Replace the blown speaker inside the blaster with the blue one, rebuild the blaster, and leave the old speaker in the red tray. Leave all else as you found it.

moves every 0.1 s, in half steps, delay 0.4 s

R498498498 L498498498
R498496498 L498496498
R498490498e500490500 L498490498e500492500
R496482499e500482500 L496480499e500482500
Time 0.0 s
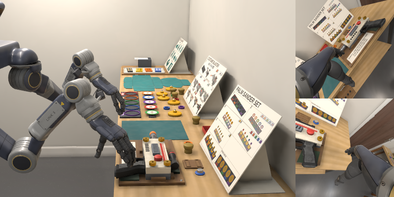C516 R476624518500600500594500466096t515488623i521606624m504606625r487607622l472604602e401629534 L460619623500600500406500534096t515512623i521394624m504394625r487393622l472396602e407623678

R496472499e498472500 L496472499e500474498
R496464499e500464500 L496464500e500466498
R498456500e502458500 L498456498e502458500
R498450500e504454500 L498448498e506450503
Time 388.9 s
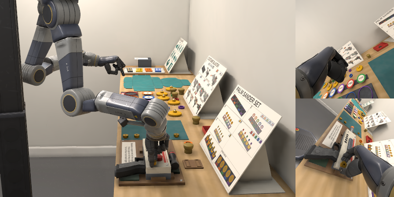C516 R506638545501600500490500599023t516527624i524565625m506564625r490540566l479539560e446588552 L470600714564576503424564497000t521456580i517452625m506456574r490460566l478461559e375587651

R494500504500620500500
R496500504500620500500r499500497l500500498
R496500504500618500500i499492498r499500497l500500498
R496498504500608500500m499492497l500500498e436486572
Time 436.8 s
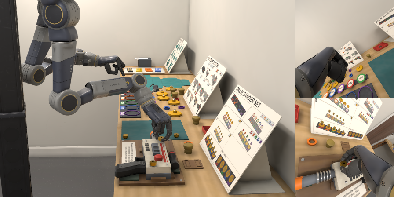C516 R516639599500600501562501422015t514531624i524561625m505561624r490542556l478541551e439592568 L470600714564576503424564496000t521456580i517452625m506456574r490460566l478461559e375587651

R496498500500396500500t500496500i500504500m500503500
R496498500500396498500t501495500i500506500m501505500r500499504l501499502
R498498500500402498500r500499503l501499505
R500498502498408498500r500499507
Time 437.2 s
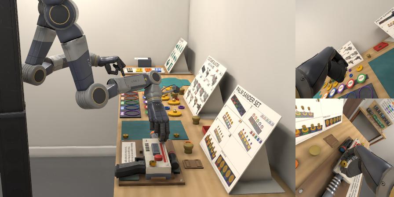C516 R516639599499600500540501408020t513529624i524563625m505564624r490541556l478541552e445591569 L471600714564577503424564496000t521456580i517452625m506456574r490460566l478461559e375587651

R502498500498414498500
R500500498500418498500l500500502
R500500498500420496500t501500501m500500501r500500502l500500502
R500498496500422496500r500500502
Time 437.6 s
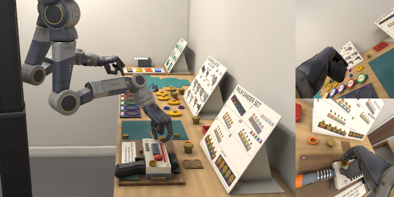C516 R515639600498600501595502468030t514524624i524569625m506569625r490540560l479539556e420593572 L470600714564576503424565496000t521456580i517452625m506456574r490460566l478461559e375587651

R498498496500420498500l500500502
R498500498500418500500
R500500500500414500500l501500501
R500500500500402500500
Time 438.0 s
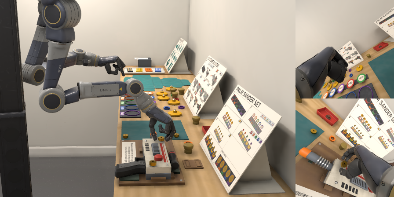C516 R516639600499600500598501520031t514524624i524569625m506570625r490540564l478539558e415592576 L470600714564576503424564496000t521456580i517452625m506456574r490460566l478461559e375587652

R498498502502388500500t500505500i500497500m500496500
R498498500502380500500t500506500i500496501m500495500e614490466
R498498500500380500500t500506500i500496501m500495500
R498498502500380502500t500501500i500495500m500496500
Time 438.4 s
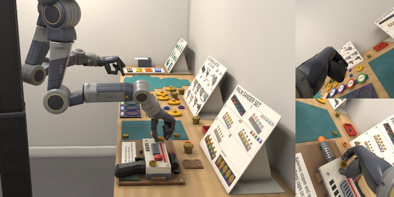C516 R516639599500600499559501581031t515524625i524569625m506569626r490540566l479539559e427593572 L470600714564576503424564496000t521456580i517452625m506456574r490460566l478461559e375587651

R498498500498386502500t499506498i499498499m500498499
R498498500498426502500t500513496i499496498m500496498r500501498l500500498
R496498498500472502500t501519494i499494498m500494497r500500497
Rt501519494i499491497m500494497l500500497
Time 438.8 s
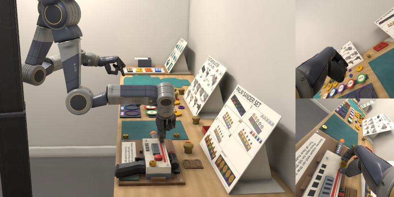C516 R516639599501600500474500596023t516527625i524565626m506564626r490540566l479539559e452589565 L470600714564576503424564497000t521456580i517452625m506456574r490460566l478461559e375587651

R494498500i499490497m500494498r500500497
R496498502500506500500i498489497r500500497l501501498
R496498502498544500500t502518494l501501498
R496498502498590500500r500500497l501501498
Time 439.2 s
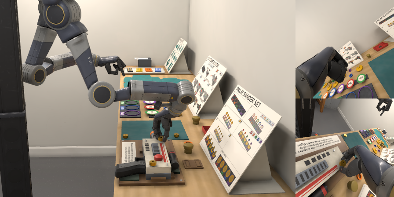C516 R516639599500600501443499582016t515531624i524564625m506561624r490540563l479539557e461585563 L470600714564577503424564496000t521456580i517452625m506456574r490460566l478461559e375587651

R496498500500616500500t504519494i499491497l500500498
R496498502500622500500
R496498502498622500500t505518495r500501498l500500498
R496498502500618500500t505517495i498493498
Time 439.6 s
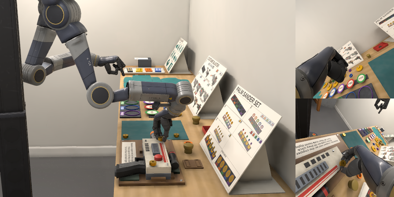C516 R516639599500600500473500596015t513531624i524563625m506560624r490540560l479540555e452589565 L470600714564577503424564497000t521456580i517452625m506456574r490460566l478461559e375587651

R496498504500608500500t506516495i498494498m500496498l500501498
R496498504500596498500t506514496i499495499m500497499r499501499
R498498504500586498500
R498498504500582498500t506513497r499501499l500501499
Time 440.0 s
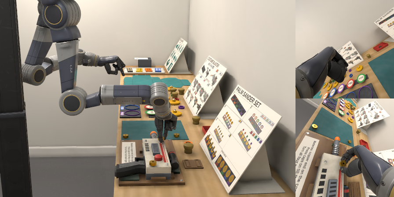C516 R516639599499600500558501581015t513531624i524562625m506560624r490541558l479540552e427593572 L470600714564576503424564496000t521456580i517452625m506456574r490460566l478461559e375587651

R498498506500580498500t506512497i499495498m500497499r500501499
R498498506500578500500t506510497i499496498m500498499
R498498506500580500500t506509498m500499499r500501499
R500498508500582498500i499496499m500498499
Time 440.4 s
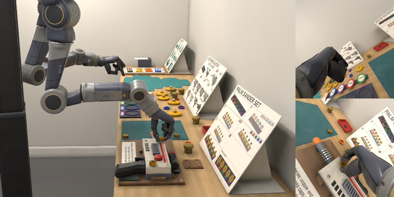C516 R516639598499600500594501535016t513531624i524563625m506560624r490541557l478541551e416592574 L470600714564576503424564497000t521456580i517452625m506456574r490460566l478461559e375587652

R500498506500584496500t506514496i499493498m499495498r500501500
R502498506500594498500t506518494i498491497m499493497e600502482
R502498506500602498500t505516495i499492498m500494498
R504498504500610498500t502506498i499497499m501497499
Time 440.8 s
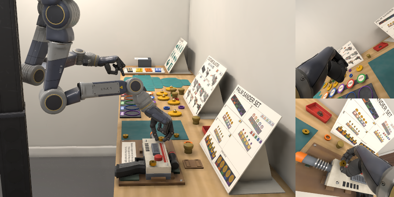C516 R515639599498600500595501469017t514531624i524563625m506561624r490543556l478542551e420593572 L470600714564576503424564497000t521456580i517452625m506456574r490460566l478461559e375587651

R504496504500610500500t500499500i500501500m501501500
R504496504500538500500t500497500i500502500m500502500
R502498502500446500500t500496500i500503500m500503500
R498498500500400498500t500495500i500503500m500503500
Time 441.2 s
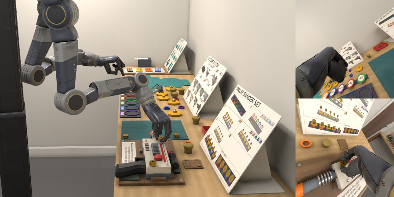C516 R515639599500600500558501418016t514532624i524564625m506561624r490543556l478542551e443592570 L470599714564576503424565496000t521456580i517452625m506456574r490460566l478461559e375587651

R496496500500392498500t501494500i500504500m500505500r500498503l500498503
R498496502500400498500m500505500r500499504
R500498500500410498500t501498500r500497504l501498506
R500498500500416498500m500501501r500499506l500500504
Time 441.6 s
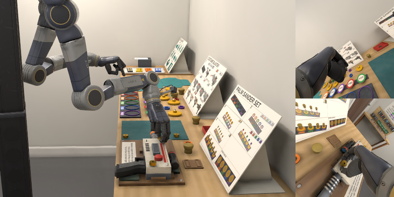C516 R516639599499600500562501422024t514527624i524567625m506565624r490543556l478542551e438593570 L470600714564576503424564496000t521456580i517452625m506456574r490460566l478461559e375587651

R500498498502420496500l501500503
R500498496502422496500r500500504l500500502
R500496496500422498500
R500496496500422498500r500500502l500500502
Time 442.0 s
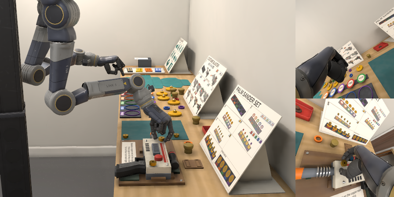C516 R515639600498600500598502481031t515524624i524570625m506570625r490540561l478540556e418593573 L470600714564576503424564496000t521456580i517452625m506456574r490460566l478461559e375587652

R500498498500418498500
R498500500502414498500
R498500500502404500500l501499501
R498500500500392500500m500498500
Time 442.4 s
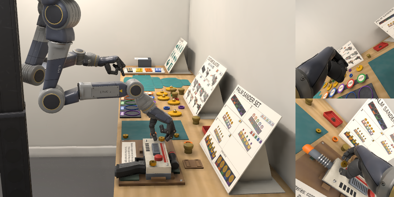C516 R516638599499600500595501532031t515524624i524570625m506570625r490540565l478540558e417593575 L470600714564576503424564496000t521456580i517452625m506456574r490460566l478461559e375587652

R498498498500384500500t500504500i500496500m500495500
R498498498500380500500
R498498500500380502500m500495500e624466460
R496498500500382502500t500499500i500496500
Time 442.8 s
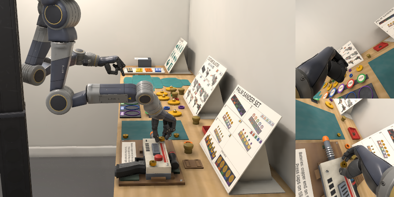C516 R516639600500600500544500590031t515524624i524570625m506569625r490540566l479539560e431593571 L470600714564576503424564496000t521456580i517452625m506456574r490460566l478461559e375587652

R496498498500452502500t500499500i500496500
R496500498498548500500t500503500i500499500
R494500498498604500500t501510498i499498499m500496498r500500498l500500498
R494498498500618500500t500501500i500501500m500499500r500500499l500500499
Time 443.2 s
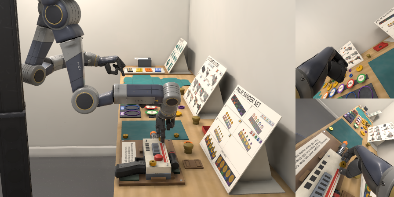C516 R516639599500600501457500590023t515526624i524565625m506563625r490540566l479539560e457587563 L470600714564576503424564497000t521456580i517452625m506456574r490460566l478461559e375587651

R496498500500620500500t501504499i500498500m500498499
R498500500500618500500t501510498i500495499m500494498r500500498l500501499
R500500500500608500500t502518495i499491498m500490496r500500497l500500497
R500500500500596500500t502518495m500490496l501500497
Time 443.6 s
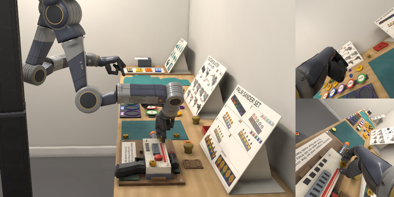C516 R516639599500600500514500599020t514528624i523563625m506562625r490540565l479539559e440592567 L470599714564576503424564496000t521456580i517452625m506456574r490460566l478461559e375587651

R498500500498588498500t503518495i499492498m499489496r500500497l501501498
R498500500498582498500m499488496r500500497l501501498
R498500500500578500500l500500498
R498500500500576500500r500500497l500500498
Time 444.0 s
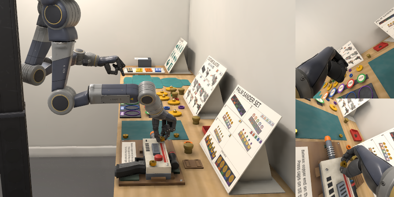C516 R516639599499600501577500564017t514529624i524561625m507562625r490540563l479539557e420593574 L470600714564576503424564496000t521456580i517452625m506456574r490460566l478461559e375587652

R496500500500578500500t502516495i498494498m499489495l500500498
R498500500500582500500t502514496i499495498m499491496r500501497l500501498
R498500500500584500500t502512496i499496498l500501498
R498500500500590500500t502512497i499496499
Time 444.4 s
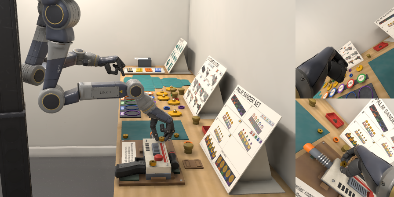C516 R516639599499600500600501508016t514530624i524560625m506562626r490540560l479540554e416592574 L470600714564576503424564496000t521456580i517452625m506456574r490460566l478461559e375587652

R498500500500598502500t502513496r499501499e624494482
R498500498500608502500t501506498i500497499m500495498
R498502498500614502500t500499500i501500500m500499500r500500501l500500501
R496500502500556504500t499498500i500502500m500502500
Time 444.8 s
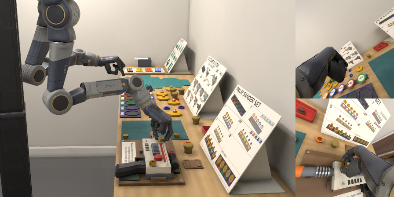C516 R516639599500600501586500449017t514530624i524561625m506562625r491541557l479541552e428593570 L470600714564576503424564496000t521456580i517452625m506456574r490460566l478461559e375587651

R496498502500462504500t500497500i500504500m500503500
R494500498500404502500t500496500i500505500m500503499
R494498498500392500500t500495500i500506500m500506500r500500502l500500501
R496498500500398500500t500497500i500505500m500506500l500500503
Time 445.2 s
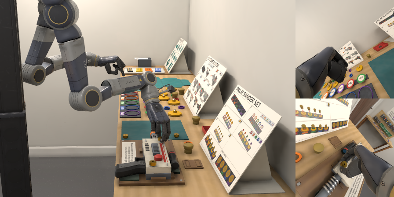C516 R516639599501600500528500404019t514529624i524561625m506564626r490541557l478541552e451590572 L470600714564577503424564496000t521456580i517452625m506456574r490460566l478461559e375587651

R498498502500408500500i500504500m500503500r500499506l501498505
R502500500500414498500t501500501
R502500498500418498500l500500503
R500500496500420498500m501500500r500500502l500500502
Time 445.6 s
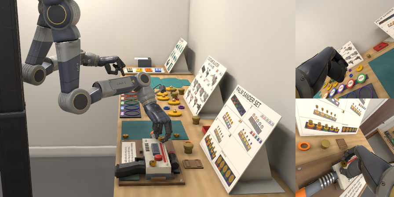C516 R515639599499600501580501440028t514525624i524566625m506568625r490541559l478541553e427593570 L470599714564576503424565496000t521456580i517452625m506456574r490460566l478461559e375587651

R498498496502422498500r500500502l500500502
R498498496502422498500
R500498496502418498500
R500498498500414498500
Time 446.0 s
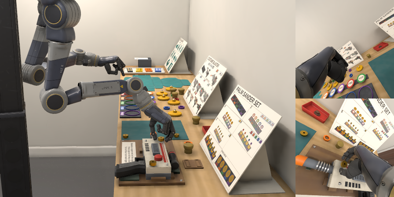C516 R516639600499600499600501508031t515524625i524569625m506570625r491540564l478540558e415592575 L470600714564576503424564496000t521456580i517452625m506456574r490460566l478461559e375587652

R500498500500404500500
R500500500500390500500t500502500i500501501m500499500
R500498498502382500500t500506500i500497501m500495500
R498498498502380502500i500496500
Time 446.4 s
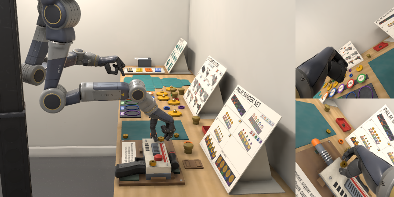C516 R516639599500600500577500564031t515524625i524569625m507570625r491540566l479539559e421593574 L470600714564576503424564496000t521456580i517452625m506456574r490460566l478461559e375587652

R498498500500380502500t500501500i500494500m500495500
R498498500500382500500t500502499i500498500m499500500
R498498500500412500500t500508498i499497499m500498499l500500499
R498498498498460502500t500515496i499495498m500496498r500500498l500500497
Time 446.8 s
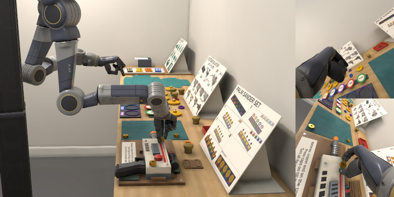C516 R516639599501600500513500599027t515526625i524569626m507568625r491540566l479539559e444591566 L470600714564576503424564496000t521456580i517452625m506456574r490460566l478461559e375587651

Rt501521493i499491497m500491496r500500497l501500497
R494498500500500500500t501516495i499492498m499494498
Rt502516495i499491498r500500497l501501498
Rt502517494i499491497m500496498r500500497l500500498
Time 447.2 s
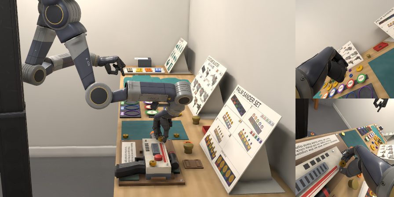C516 R516639599500600500444500583020t516530624i523564625m506565625r491540566l479539559e461585563 L470600714564577503424564496000t521456580i517452625m506456574r490460566l478461559e375587651

R496498502500532500500t503519494i499490497m500495498l500500498
R496498502500580500500r500500497l500500498
R494498502500610500500l500501498
R494498502500620500500
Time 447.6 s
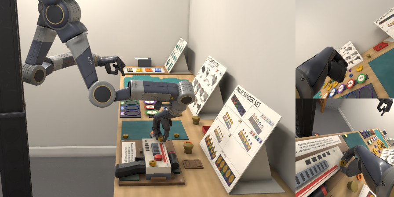C516 R516639599500600500443500582016t515532624i524564625m506561624r491540561l479540555e461585563 L470600714564576503424564497000t521456580i517452625m506456574r490460566l478461559e375587651

R496498502500622500500m500496499r499501498l500501498
R496498504500620500500
R496498504500612500500t506520494
R496498504500600500500m500495498r500501499l500501499
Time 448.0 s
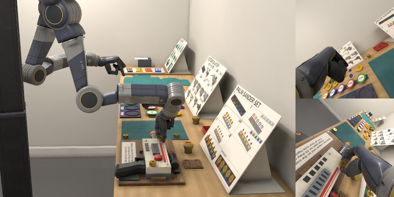C516 R516639599500600500500500600015t513531624i524562625m506560623r491540559l479540553e441592567 L470599713564576503424564497000t521456580i517452625m506456574r490460566l478461559e375587651

R498498504500592498500
R498498506500586498500t507518494i498492498r500502499e458496512
R498498506500580498500t507517494i498493498m500496499
R498498506500578498500t508516495m500497499
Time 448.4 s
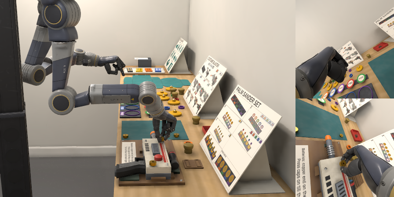C516 R516639598499600500581501559015t513532624i524562625m506561624r490541557l478541551e421593574 L470600714564576503424564496000t521456580i517452625m506456574r490460566l478461559e375587651

R500498508500578498500t507515495i499493498r500501499
R500498508502580500500t507516495
R502498508502580498500i499492498
R502498506500588498500t507517494i499491497m500496498
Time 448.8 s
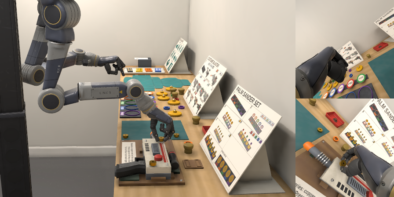C516 R515639598499600500600501502016t514532624i523563625m506561624r490542556l478542551e415592575 L470600714564576503424564497000t521456580i517452625m506456574r490460566l478461559e375587652

R504498506500598498500
R504500506500606500500t503509498i499495499m500498500
R506498504500614500500t499500500i499500500m500500501
R504496504498566500500t499498500i500501500m500501500
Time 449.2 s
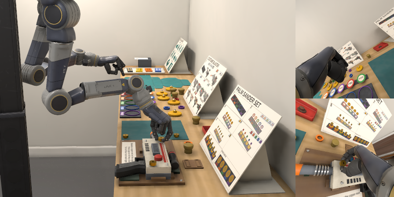C516 R515639599499600501587501451016t514532624i524563625m506561624r490543556l478542551e428593570 L470599714564576503424565497000t521456580i517452625m506456574r490460566l478461559e375587651

R502498502500472500500t500497500i500503500m500503500
R500500500502410500500t501496500i500503500m500503499
R494498500500396498500t501494500i500505500m500505500r500499502l500499501
R496498500500400498500t501493500m500506500r500498506l501497503
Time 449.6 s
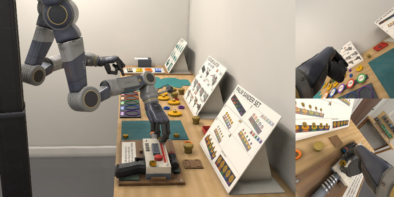C516 R515639599500600500529500404018t513531624i523564625m506562625r490543556l478542551e451590572 L470600714564576503424564496000t521456580i517452625m506456574r490460566l478461559e375587651

R498498502500406498500m500505501r500499504l500499504
R502498500500412496500t501499500m500501501r500497504l500499503
R502498498500416496500r500499505l500499506
R500498496500420498500
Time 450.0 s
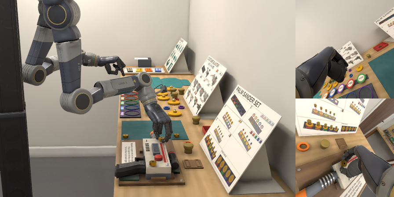C516 R515639599498600501584502445029t514525624i524569625m506569624r490542558l478541552e428593570 L470599714564576503424565496000t521456580i517452625m506456574r490460566l478461559e375587651

R500498496502424498500
R500496496502422498500r500500502
R500496496500418498500r500500501
R500498498500416498500
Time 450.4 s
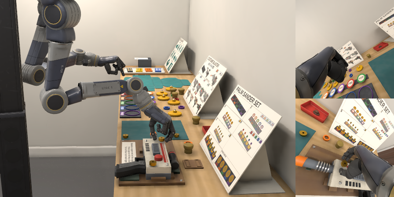C516 R515639600499600500600501499032t515523624i524570625m506570625r490540563l478539557e415592575 L470600714564576503424564496000t521456580i517452625m506456574r490460566l478461559e375587652

R498500500502410500500
R498500500502396500500
R500498500500384500500t500504500i500495500m500495500
R500498498500380500500e618482466
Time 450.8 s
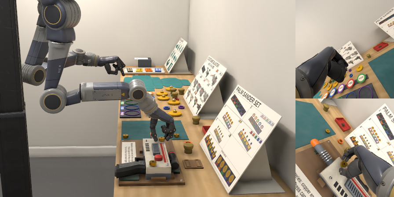C516 R516639599499600499583501556031t515524624i524570625m506570625r490540566l478539559e421593574 L470600714564576503424564496000t521456580i517452625m506456574r490460566l478461559e375587652

R498498498500380500500m500495500
R496498500500380500500t500503500i500496500m500496500
R496498500500426502500i500499499m500499499
R496498500500520502500t501510498i499496499m500496498r500501498l501501498
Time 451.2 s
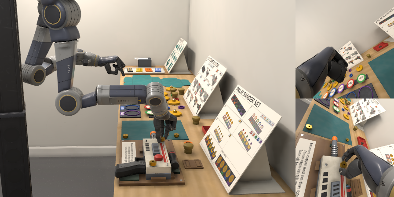C516 R516639599500600499518500598027t515525624i524568625m506567625r490540566l478539559e442592567 L470600714564576503424564496000t521456580i517452625m506456574r490460566l478461559e375587651

R496500500500592500500t501516495i499494498m500494497r500500497
R494500498500616500500t502518494i499493498m500493497l501501497
R494500500500620502500t503518495i499492498m500494498r500500497
R496500502500620502500i499491497m500494498r500500497l500500498
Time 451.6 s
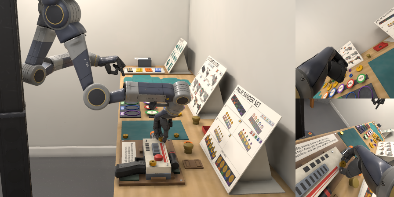C516 R516639599500600500457500590021t515527624i524563625m506563625r490540566l478539559e454588564 L470600714564577503424564496000t521456580i517452625m506456574r490460566l478461559e375587651

R496498504500614500500t505516495l500500498
R494498504498600500500t506517495r500500497l500500498
R494498504500590500500l500501498
R496498504500584498500
